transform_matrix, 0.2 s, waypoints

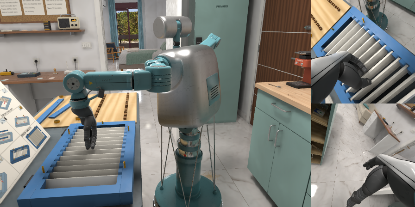R 261 -394 795, -8 0 -100, 100 0 -8, 96, tips 15 -12 123, 21 106 124, 4 106 125. L 69 697 958, -40 47 -79, -44 65 62, 23, tips 15 -28 125, 21 -66 126, 4 -66 125. Base. Camera -499 1140 1340, 52 -79 -33, -84 -54 -2
right matrix: -0.001 0.997 -0.078 0.261 1.000 0.001 0.000 -0.394 0.001 -0.078 -0.997 0.795; gripper: 0.096; thumb: 0.015 -0.012 0.123; index: 0.021 0.106 0.124; middle: 0.004 0.106 0.125
left matrix: -0.803 -0.443 -0.399 0.069 -0.594 0.652 0.472 0.697 0.051 0.616 -0.786 0.958; gripper: 0.023; thumb: 0.015 -0.028 0.125; index: 0.021 -0.066 0.126; middle: 0.004 -0.066 0.125
base: 0.000 0.000 0.000

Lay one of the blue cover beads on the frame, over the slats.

right matrix: -0.001 0.997 -0.078 0.261 1.000 0.001 0.001 -0.395 0.001 -0.078 -0.997 0.795
left matrix: -0.750 -0.520 -0.409 0.102 -0.662 0.610 0.436 0.669 0.023 0.597 -0.802 0.975; gripper: 0.048; thumb: 0.015 -0.015 0.125; index: 0.021 -0.078 0.126; middle: 0.004 -0.078 0.125
